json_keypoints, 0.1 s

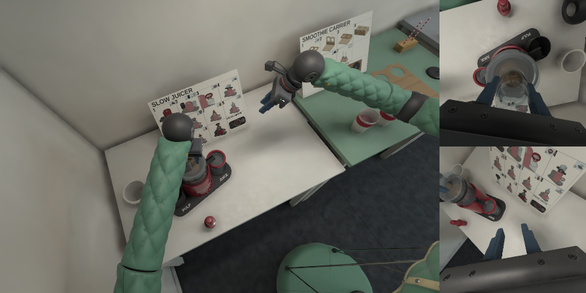R 778 -61 330, 33 38 -86, 64 -76 -10, 34. L 800 267 267, 3 3 -100, 62 79 5, 53. Base. Camera 454 347 972, 40 -25 -88, -61 -79 -5
{"right": {"points": [738.5, -107.3, 433.5, 760.4, -40.8, 332.4, 794.9, -82.2, 327.1]}, "left": {"points": [795.7, 262.7, 387.3, 822.3, 295.5, 269.2, 777.3, 237.9, 265.7]}, "base": [0.0, 0.0, 0.000]}

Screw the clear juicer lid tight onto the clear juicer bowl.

{"right": {"points": [738.8, -107.1, 433.2, 760.7, -40.5, 332.1, 795.2, -81.9, 326.8]}, "left": {"points": [797.9, 266.3, 383.5, 819.8, 292.6, 264.2, 780.8, 242.8, 262.9]}}
